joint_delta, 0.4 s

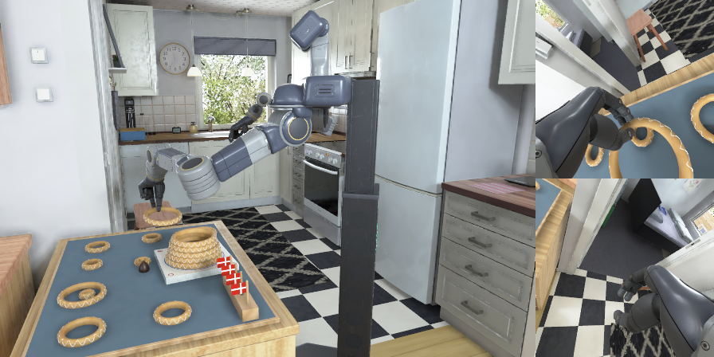R joints 86 81 -69 102 84 -75 1, 457 -386 291, 1 0 -100, 98 20 1, 23, tips 15 28 124, 24 66 125, 6 65 125, -10 40 66, -22 39 59. L joints 42 68 -83 81 70 -55 -5, 580 131 137, 0 -1 -100, -76 65 -1, 8, tips 15 -35 124, 24 -57 125, 7 -58 125, -10 -43 56, -22 -42 51. Torso joints 639. Base. Camera -175 1310 547, 27 -94 -22, -96 -28 -1

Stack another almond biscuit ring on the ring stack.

R500500499500499500501499t500500500i500500500m500500500r500500499l500500500 L660521491696475432614492t503477491i498511496m499510495r500500500l500500500
